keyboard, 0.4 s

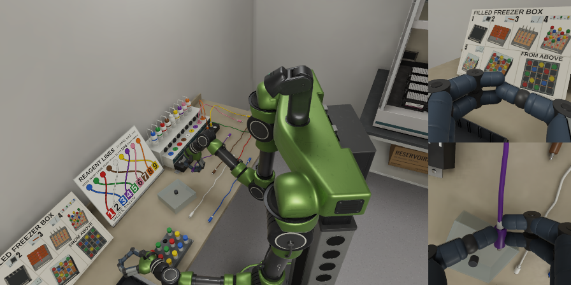R -198 1222 1162, -8 100 -3, 98 7 -17, 4, tips 0 -10 125, 12 10 129, -12 11 130. L -460 1168 635, -100 2 8, 8 7 99, 0, tips 0 5 128, 12 -4 131, -12 -4 131. Base. Camera 2121, -5 67 74, 100 7 0

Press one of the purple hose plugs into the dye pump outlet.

R> d2 r22 w61 i19 q14 j9 x4
